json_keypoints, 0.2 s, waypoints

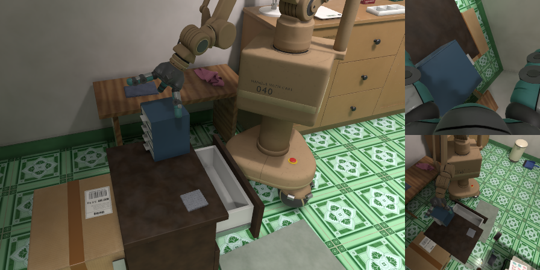R 632 -301 811, 48 -42 -78, -28 -91 32, 133, tips 0 -102 103, 86 50 106, -88 51 104. Camera 1373 201 1321, -73 -33 -60, -42 91 2
{"arm": {"points": [575.5, -251.4, 904.4, 653.7, -231.9, 787.2, 611.3, -370.6, 835.4], "thumb": [0.0, -102.0, 103.2], "index": [86.4, 49.9, 105.5], "middle": [-88.0, 50.8, 103.7]}}

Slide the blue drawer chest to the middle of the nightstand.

{"arm": {"points": [575.0, -250.7, 894.0, 653.2, -231.2, 776.7, 610.8, -369.8, 825.0], "thumb": [0.0, -96.0, 109.2], "index": [85.4, 48.9, 106.5], "middle": [-85.0, 48.8, 106.7]}}
